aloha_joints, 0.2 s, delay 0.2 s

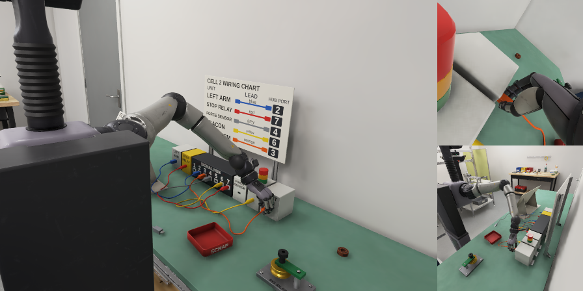R joints 111 51 -64 91 17 -22 98, -7 -636 48, -1 -23 -97, -100 -5 2, 11, tips 11 26 105, 17 50 106, 3 50 105, -10 46 102. Torso joints 823. Base. Camera -574 106 585, 71 -63 -32, -65 -76 4
[1.939, 0.885, -1.125, 1.581, 0.301, -0.388, 1.703, 0.14, 0.011, 0.026, 0.105, 0.017, 0.050, 0.106, 0.003, 0.050, 0.105, -0.010, 0.046, 0.102, 0.823, 0.000, 0.000, 0.000]

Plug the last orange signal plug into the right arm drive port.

[1.912, 0.907, -1.112, 1.514, 0.297, -0.423, 1.711, 0.00, 0.016, 0.054, 0.093, 0.016, 0.032, 0.099, 0.003, 0.042, 0.102, -0.010, 0.043, 0.101, 0.823, 0.000, 0.000, 0.000]
